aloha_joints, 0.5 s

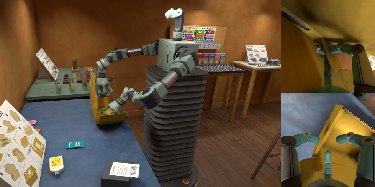R joints 76 30 -88 92 109 -99 0, 519 -134 100, 0 5 -100, -4 100 5, 44, tips 0 -30 133, 26 15 133, -26 15 132. L joints 59 27 -97 106 41 -96 36, 547 105 26, 69 5 -72, -8 100 -1, 0, tips 0 10 132, 5 -5 132, -5 -5 132. Torso joints 424. Base. Camera 692 1283 660, -29 -89 -35, -95 30 5
[1.023, 0.478, -1.693, 1.851, 0.712, -1.678, 0.636, 0.00, 0.000, 0.010, 0.132, 0.005, -0.005, 0.132, -0.005, -0.005, 0.132, 1.323, 0.531, -1.539, 1.611, 1.907, -1.733, 0.001, 0.31, 0.000, -0.030, 0.133, 0.026, 0.015, 0.133, -0.026, 0.015, 0.132, 0.424, 0.000, 0.000, 0.000]

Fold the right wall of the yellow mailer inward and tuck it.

[1.009, 0.472, -1.702, 1.835, 0.676, -1.680, 0.649, 0.10, 0.000, -0.009, 0.116, -0.016, 0.009, 0.108, 0.016, 0.009, 0.108, 1.274, 0.499, -1.478, 1.570, 1.893, -1.650, -0.073, 0.31, 0.000, -0.031, 0.134, 0.026, 0.015, 0.133, -0.026, 0.015, 0.132, 0.424, 0.000, 0.000, 0.000]
